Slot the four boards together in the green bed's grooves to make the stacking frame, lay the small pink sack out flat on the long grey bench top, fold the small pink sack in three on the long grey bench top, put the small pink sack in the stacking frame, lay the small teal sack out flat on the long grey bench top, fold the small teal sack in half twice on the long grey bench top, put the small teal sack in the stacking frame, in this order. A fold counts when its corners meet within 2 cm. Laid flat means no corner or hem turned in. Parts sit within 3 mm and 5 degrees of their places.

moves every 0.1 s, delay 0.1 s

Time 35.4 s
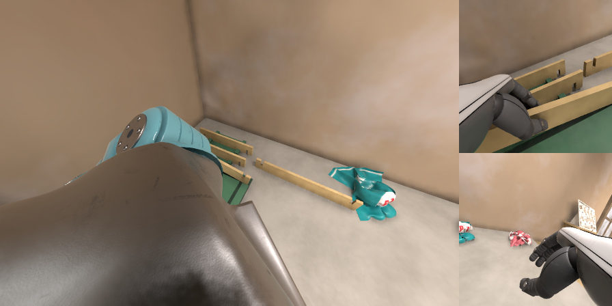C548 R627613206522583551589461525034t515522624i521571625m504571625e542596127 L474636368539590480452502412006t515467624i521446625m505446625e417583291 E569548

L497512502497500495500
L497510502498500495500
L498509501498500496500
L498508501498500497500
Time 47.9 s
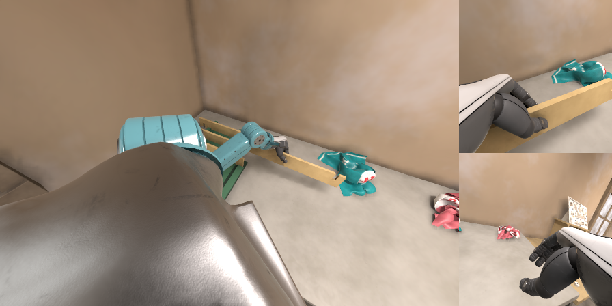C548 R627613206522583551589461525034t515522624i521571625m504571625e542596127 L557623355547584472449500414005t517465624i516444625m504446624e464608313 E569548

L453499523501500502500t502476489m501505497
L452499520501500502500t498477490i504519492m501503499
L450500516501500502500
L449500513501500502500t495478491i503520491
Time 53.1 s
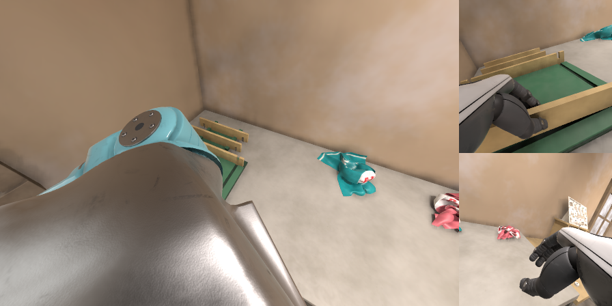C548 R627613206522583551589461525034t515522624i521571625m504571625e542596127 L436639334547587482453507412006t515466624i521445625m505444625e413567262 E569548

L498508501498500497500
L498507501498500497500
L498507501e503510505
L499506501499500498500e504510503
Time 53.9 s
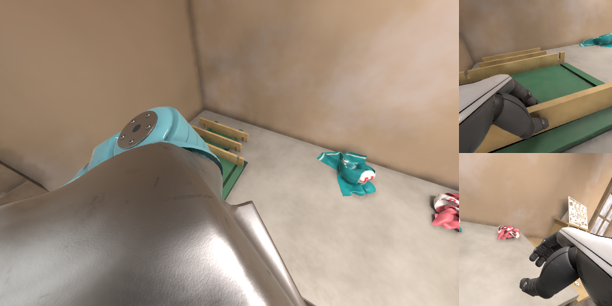C548 R627614206522583551589461525034t515522624i521571625m504571625e542596128 L435643335554581478454507412006t517466624i521445625m505444625e414573267 E569548

L500506500
Lt499475490i499518492
hold
hold
L501502499
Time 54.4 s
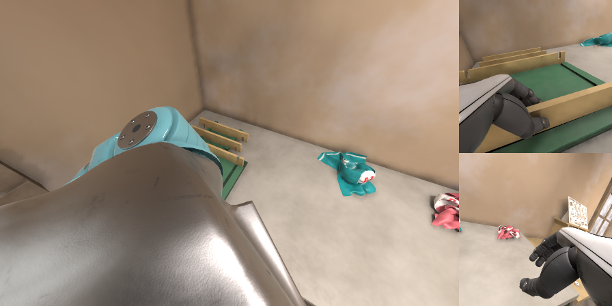C548 R627614206522583551589461524034t515522624i521571625m504571625e542596127 L435644335554581478454507412006t519467624i527446625m505445624e414573268 E569548

L501499499500501500500
L501494500
L501489500
L501485499502500503500
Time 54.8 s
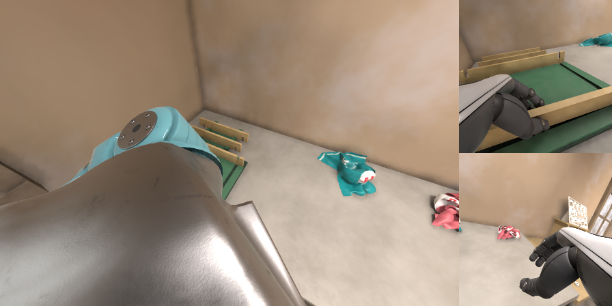C548 R627613206522583551589461525034t515522624i521571625m504571625e542596127 L435644335554581478453507412006t516468625i528449624m505445624e414572267 E569548

L502484498503500505500t503472489e496484489
L503483497505501507500t506472489m500511495e499484483
L505483496506501508500e504491479
L504486496505500508500t508472489i492514493e507497480
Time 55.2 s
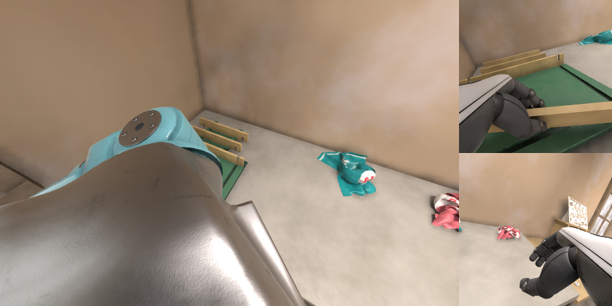C548 R627613206522583551589461525034t515522624i521571625m504571625e542596127 L436638334549585480453507412006t512467624i527450624m505442626e413567262 E569548

L502490497504500505500e506499485
L501495499502500502500e503500493
hold
L500499500t509472488i494516491
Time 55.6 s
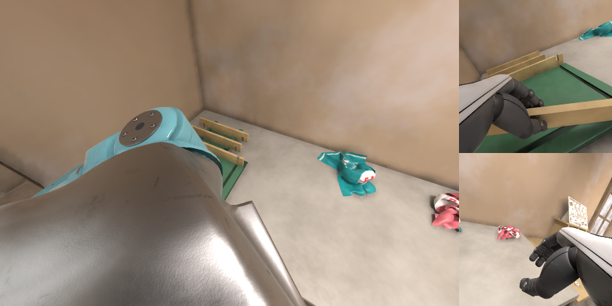C548 R627613206522583551589461525034t515522624i521571625m504571625e542596127 L437633333541590486451508413006t513467624i526449624m505443625e415566256 E569548

L500499500500500500500
hold
Lt510473489i498515493
Lt508473489i500515493m499507497
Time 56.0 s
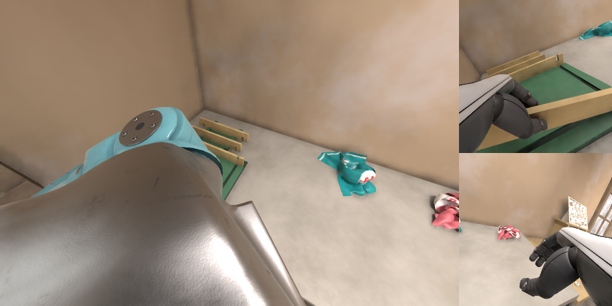C548 R627613206522583551589461525034t515522624i521571625m504571625e542596127 L437632333541590486451508413006t514467624i520446625m505444625e415566256 E569548

L500499500498498501500
L501499500497495501500t506474489i503514494e502500496
L502500501495493501500t504474489i500517492
L502502501494492502500e502501497
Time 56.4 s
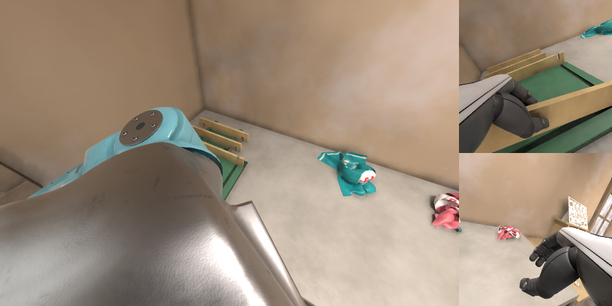C548 R627613206522583551589461525034t515522624i521571625m504571625e542596127 L437632333540590485454506411006t518466624i521444625m504445625e415565255 E569548

L501503500t502475490i499519492m501508496
L500504500499497500500i502517493
L500503501500497500500
L500502501500495500500
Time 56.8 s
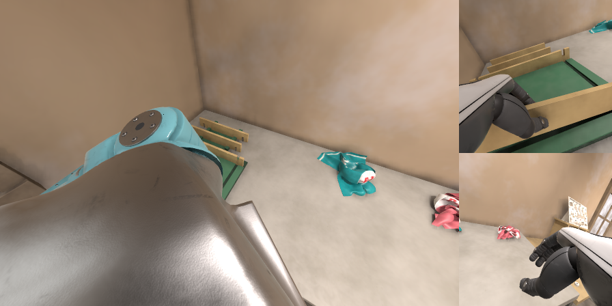C548 R627613206522583551589461525034t515522624i521571625m504571625e542596127 L438634333540590483461500408006t517465624i516444625m504445625e416566255 E569548

hold
Lt502476490i501518492
hold
hold
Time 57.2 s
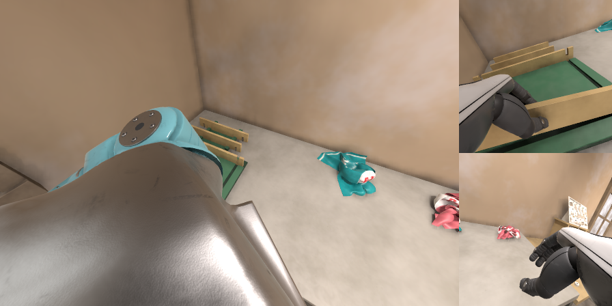C548 R627613206522583551589461525034t515522624i521571625m504571625e542596127 L438634334541590484464500407006t517465624i518444625m504444625e416567254 E569548

L500498500501500500500
L500496500502501500500
L500494500502502499500
L500493499503503499500t501476491m500509495
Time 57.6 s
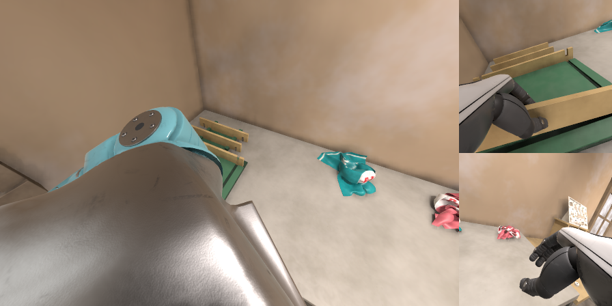C548 R627613206522583551589461525034t515522624i521571625m504571625e542596127 L438634334541590485464501407006t516465624i516444625m504444625e416566254 E569548

L500495499503503500500
L501497499502503500500e498497502
L500501500e497497503
L499504500500500500500e499500502
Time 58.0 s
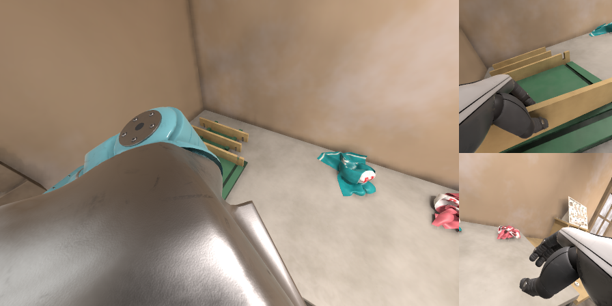C548 R627613206522583551589461525034t515522624i521571625m504571625e542596127 L438632333541590487459505409006t516466624i516445625m504445624e416566253 E569548

L500503500500497500500t500475490e501501499
L501501500500496500500e501499498
L501500500500497500500
Lt499475490
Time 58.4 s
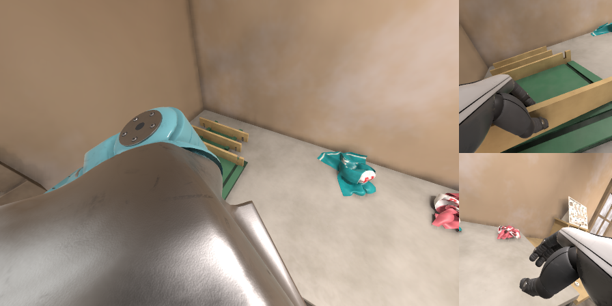C548 R627613206522583551589461525034t515522624i521571625m504571625e542596127 L438633333541590488462505408006t516466624i516445625m504445624e416566253 E569548

hold
hold
L499499500501503499500t498475489
L499498500502506499500
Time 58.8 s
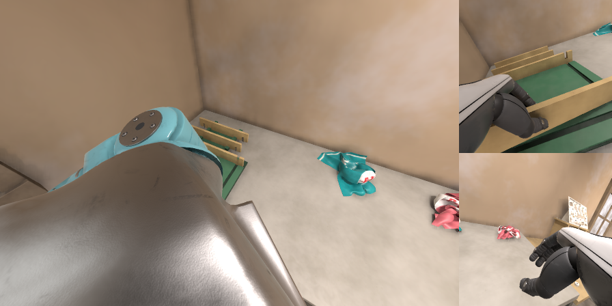C548 R627614206522583551589461525034t515522624i521571625m504571625e542596127 L438633333541590488463505407006t516466624i516445625m504445624e417566253 E569548

L499498500504510499500e495498508
L498498500505513498500
L498499500504512498500t498476490i503518492e494500513
L498501500503509499500
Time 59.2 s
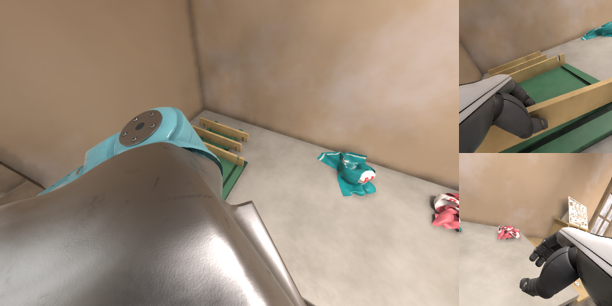C548 R627613206522583551589461525034t515522624i521571625m504571625e542596127 L437633333542590487451510413006t515466624i516445625m504445624e415566256 E569548

L499503499502506500500e496499508
L500504500501502500500
L500503500500498500500
L500501501500495500500t497475490
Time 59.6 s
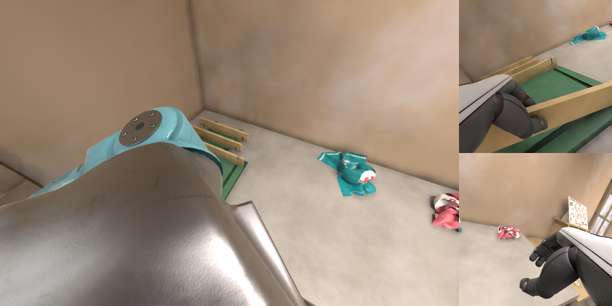C548 R627613206522583551589461525034t515522624i521571625m504571625e542596127 L437634333541590486443513419006t514466624i516445625m504445624e414566259 E569548

hold
hold
L500500500
hold
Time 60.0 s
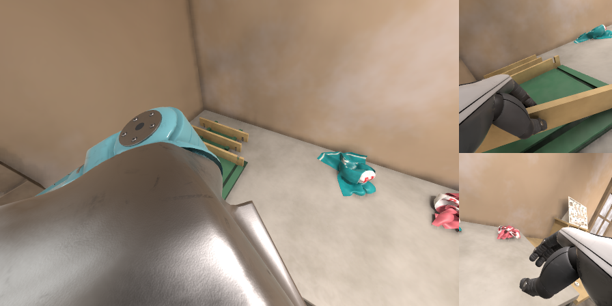C548 R627613206522583551589461525034t515522624i521571625m504571625e542596127 L437634334542590488447513416006t513466624i516445625m504445625e414567258 E569548

hold
L500499500499499501500
L501499500498498501500
L502498499497497503500e501498496
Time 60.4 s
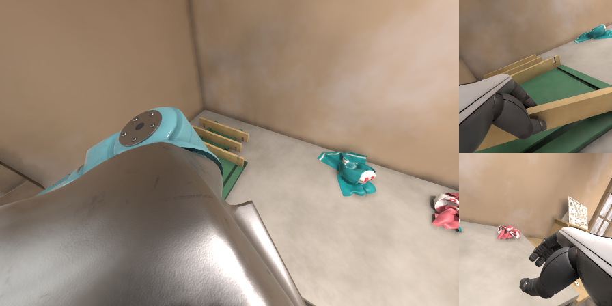C548 R627613206522583551589461525034t515522624i521571625m504571625e542596127 L437634333542590488447513416006t512466624i516446625m504444625e414566258 E569548

L502497499496496504500e503500494
L502497500496494504500
L501498500497492502500e504500492
L501499500499493501500
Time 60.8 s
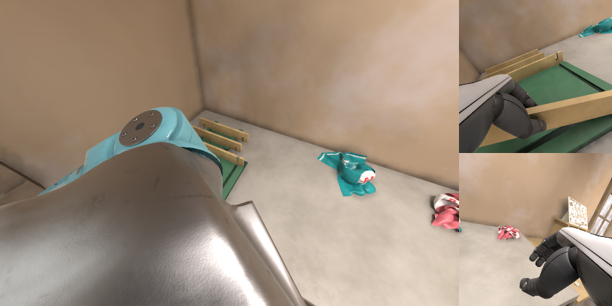C548 R627614206522583551589461525034t515522624i521571625m504571625e542596127 L438634333538591485452506412006t511467624i516446625m504444625e415566256 E569548

L500499500500495500500
hold
L500500500500499500500
hold
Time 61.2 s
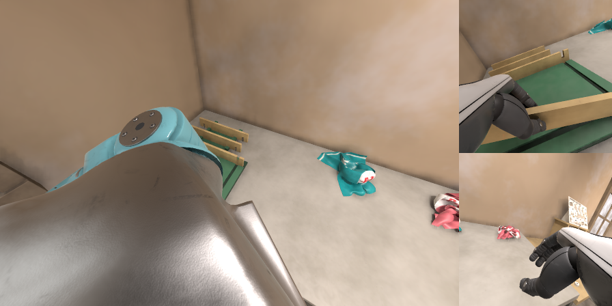C548 R627614206522583551589461525034t515522624i521571625m504571625e542596127 L438633333539591487459505409006t511467624i516446624m504444625e416566253 E569548

L500499500
hold
Lt502475490
hold
L500499500
L501498500499499501500
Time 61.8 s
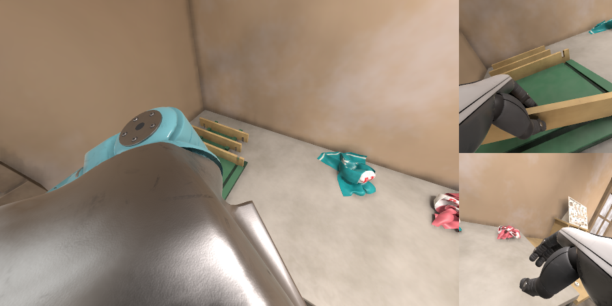C548 R627614206522583551589461525034t515522624i521571625m504571625e542596127 L438633333539591487459505409006t511467624i516446624m504444625e416566253 E569548

L501497499499499502500e501499497
L501497499e502501497
L501497500499499501500e502502498
L500497500499498501500e501500499
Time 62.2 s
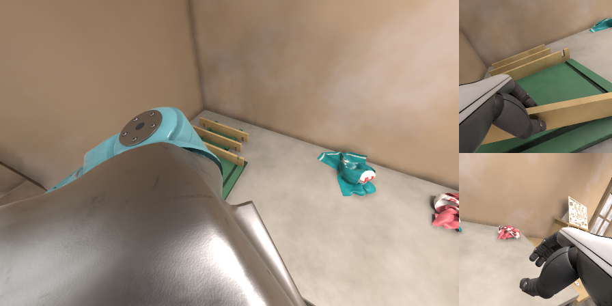C548 R627613206522583551589461525034t515522624i521571625m504571625e542596127 L438632333537592487460503408006t511467624i516446624m504444625e417566252 E569548

L500497500499497501500e502499495
L500498499499496501500e502499496
L500499500499495501500
L500499500500496500500
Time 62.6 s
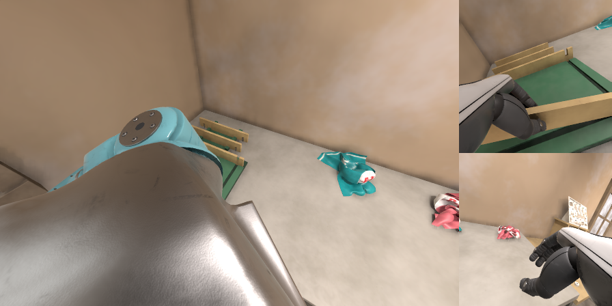C548 R627614206522583551589461525034t515522624i521571625m504571625e542596127 L438632333536592487465501406006t511467624i516446624m504444625e417566251 E569548

hold
Lt503474490
hold
hold
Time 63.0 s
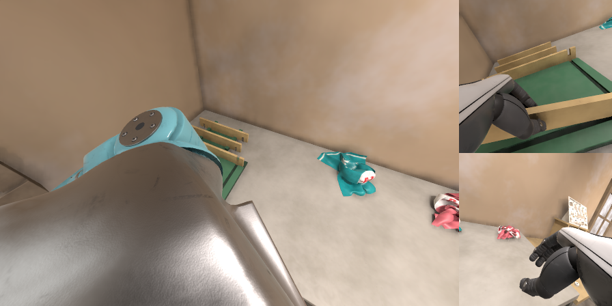C548 R627614206522583551589461525034t515522624i521571625m504571625e542596127 L438631333537592488467501406006t511467624i516446624m504444625e418566250 E569548

L499502500499500499500
L499504501
L498508502498500497500e497502506
L497511502498499496500e496502508
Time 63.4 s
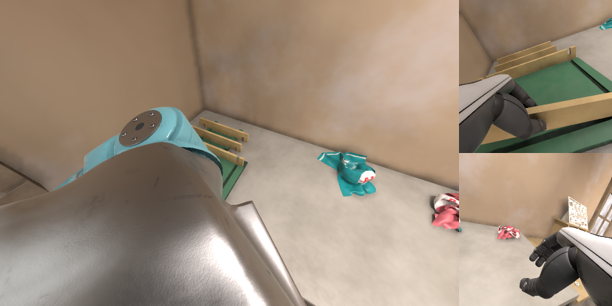C548 R627614206522583551589461525034t515522624i521571625m504571625e542596127 L438632333538592487467501405006t511467624i516446624m504444625e418566251 E569548

L497512502498499495500e496503510
L497511502498500495500e496504511
L497511502497500495500e496504512
L498511502497500496500e496503511
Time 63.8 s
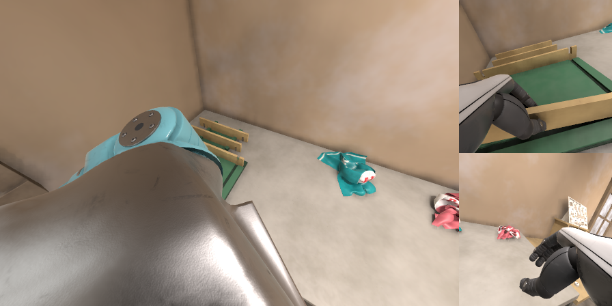C548 R627613206522583551589461525034t515522624i521571625m504571625e542595127 L437638334545588484468500405006t511467624i516446624m504444625e416567255 E569548

L498509501498500497500e496502511
L498508501499500497500e497502509
L498507501499500498500e497501508
L499506501499500498500e497500507
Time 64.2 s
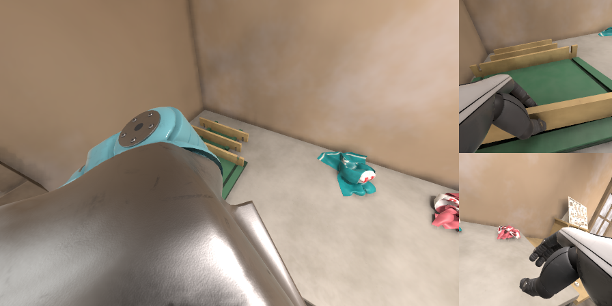C548 R627613206522583551589461525034t515522624i521571625m504571625e542596127 L436642334549585482468499405006t511467624i516446624m504444625e415569259 E569548

L498505500499500498500e497499507
L498505500499500498500e497499507
L499505501e497499507
L499504501499500499500e497498506
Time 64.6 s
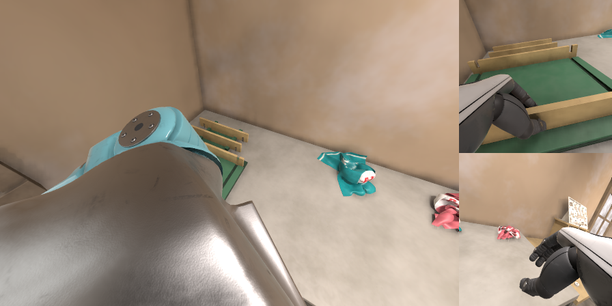C548 R627613206522583551589461525034t515522624i521571625m504571625e542595127 L436644335552583480467498406006t511467624i516446624m504444625e414569262 E569548

L499503500t504474490m501509496e498498504
L500502500
L500502500500500500500
hold
hold
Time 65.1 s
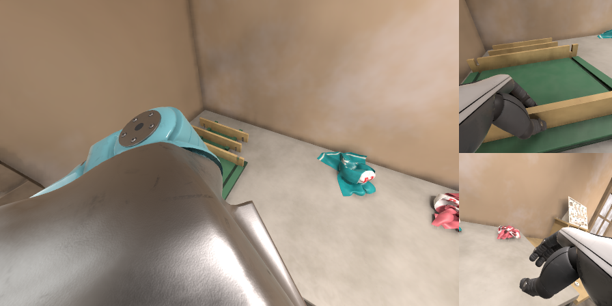C548 R627614206522583551589461525034t515522624i521571625m504571625e542596127 L436645335553583480467498406006t512467624i517446624m504444625e413568265 E569548

Lt501486496i502510497m500505498
Lt499500500i500501500m500501500
Lt500501500i500499500m500499500
Lt500501500i499498500m500498500
Lt500501500i499498500m500497500
Lt500502500i499497500m500497500
Lt502507499i500490500m500492500
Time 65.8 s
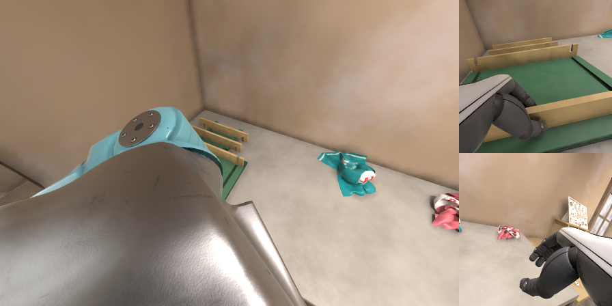C548 R627614206522583551589461525034t515522624i521571625m504571625e542596127 L436646335553583480467498406011t512469625i516444625m504442625e413569264 E569548

Lt503510500i501486500m500489500
Lt503507500i503488500m500490500
hold
Li503497501
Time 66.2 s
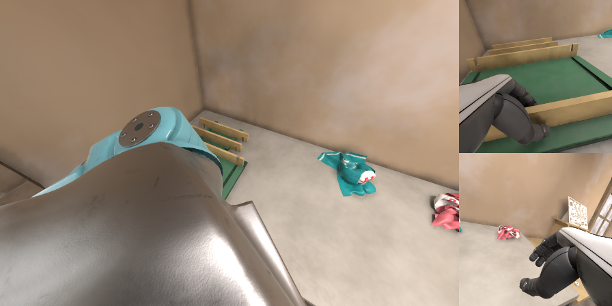C548 R627614206522583551589461525034t515522624i521571625m504571625e542596127 L436646335553583480467498406031t514477624i517432625m504431625e413569264 E569548

Li503499501
L500495500
L500487500i501500500
L500474500e501494489
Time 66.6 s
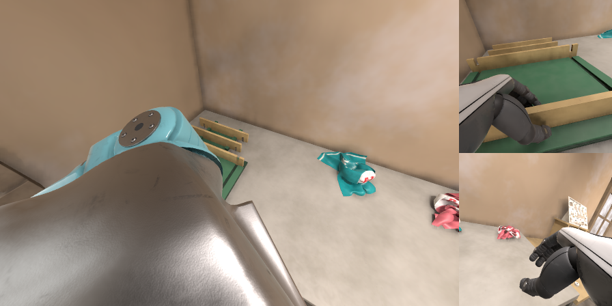C548 R627614206522583551589461525034t515522624i521571625m504571625e542596127 L436645335553583480467498406034t515478625i521429626m504429625e413568264 E569548

L500460500e505496482
L508458504500501499500e505498485
L523468512500503499500e500499499
L537482519500505499500e496502512
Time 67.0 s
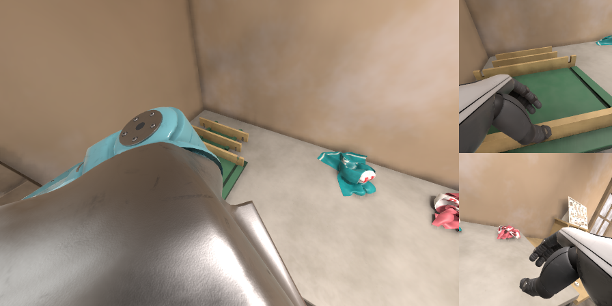C548 R627613206522583551589461524034t515522624i521571625m504571625e542596127 L437630335552583480467498406034t515478625i521429626m504429625e414565259 E569548

L544494524500506500500e495508522
L547501525500506500500e501522525
L548503525500506499500e509535526
L548502525501505499500e512535528
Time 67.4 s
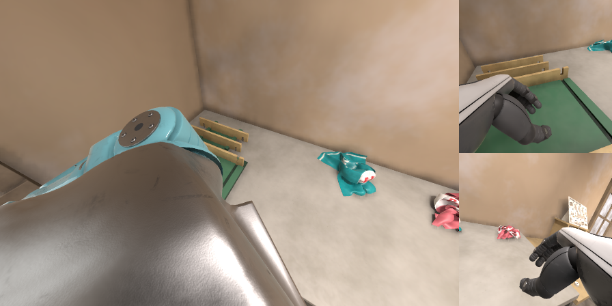C548 R627613206522583551589461525034t515522624i521571625m504571625e542596127 L454626344551583475459498409034t515478625i521429626m504429625e413570266 E569548

L547503525501505500500e508524535
L547503525501506500500e505516539
L548503525501506500500e506514542
L548503525501505500500e510514544
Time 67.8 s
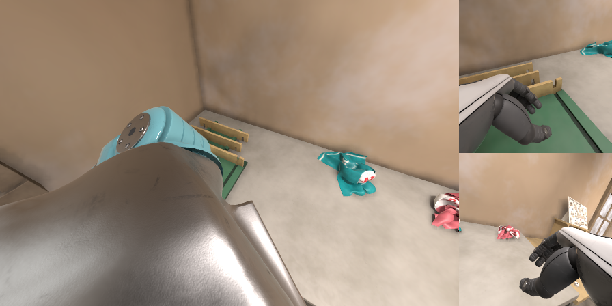C548 R627613206522583551589461525034t515522624i521571625m504571625e542596127 L474628355549582471451498413034t515478625i521429626m504429625e416581281 E569548

L547502525500505500500
L547502525501506500500
L547503525501506500500
L547503525501505500500
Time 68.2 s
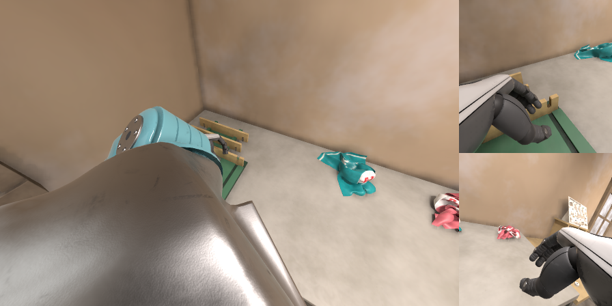C548 R627613206522583551589461525034t515522624i521571625m504571625e542596127 L492629364547582468445498416034t515478625i521429626m504429625e421586300 E569548

L546502525501505500500
L541502522501505500500
L535501518501504500500
L526501513
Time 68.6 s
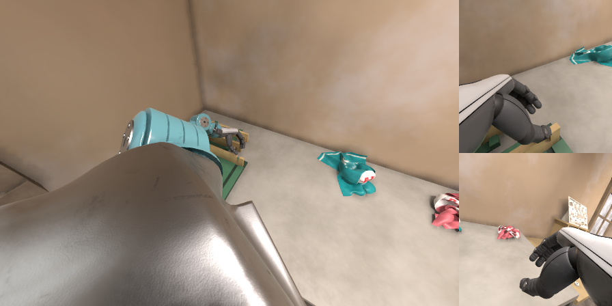C548 R627613206522583551589461525034t515522624i521571625m504571625e542596127 L514630375544583464437499422034t515478625i521429626m504429625e432589318 E569548

L516501509500501500500
L508500505500501499500
hold
L501500500
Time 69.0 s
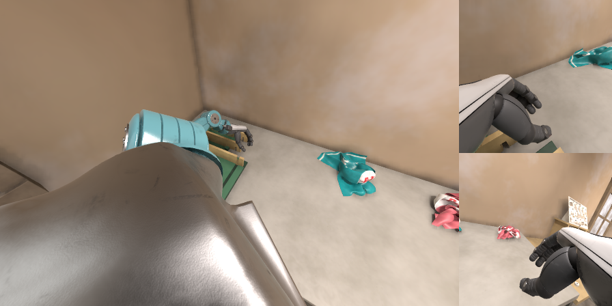C548 R627613206522583551589461525034t515522624i521571625m504571625e542596127 L522630380543582463435499424034t515478625i521429626m504429625e438590325 E569548

hold
hold
Le504506496
Le513516490
Le520523486
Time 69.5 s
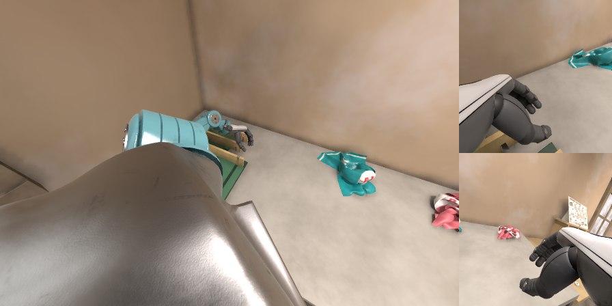C548 R627613206522583551589461525034t515522624i521571625m504571625e542596127 L522630380543582463435500424034t515478625i521429626m504429625e439591324 E569548

Le525525486
Le527523487
Le524517490
hold
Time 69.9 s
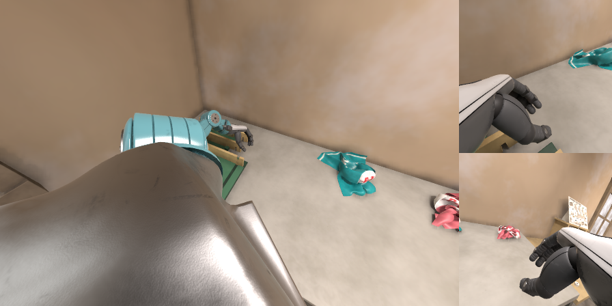C548 R627613206522583551589461525034t515522624i521571625m504571625e542596127 L522630380543582463435500424034t515478625i521429626m504429625e449601319 E569548

hold
hold
hold
B501504503
B502516514
